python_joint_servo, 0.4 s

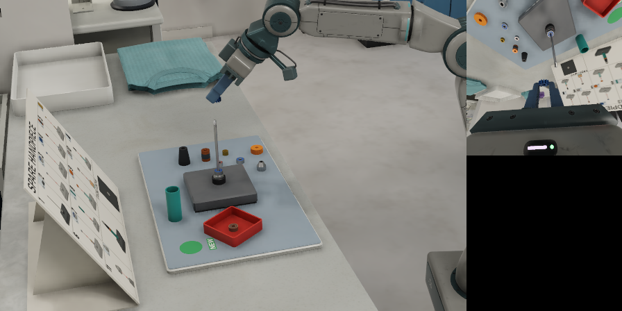R joints 21 8 15 77 -8 55 9, 631 -95 229, 62 -15 -77, 24 97 1, 19. Torso joints 232. Base. Camera 529 1363 852, 4 -88 -47, -100 -2 -5
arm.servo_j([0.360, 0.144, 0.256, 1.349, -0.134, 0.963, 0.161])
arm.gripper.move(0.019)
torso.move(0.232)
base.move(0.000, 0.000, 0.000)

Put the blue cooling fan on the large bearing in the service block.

arm.servo_j([0.308, 0.139, 0.267, 1.417, -0.188, 0.907, 0.249])
arm.gripper.move(0.009)
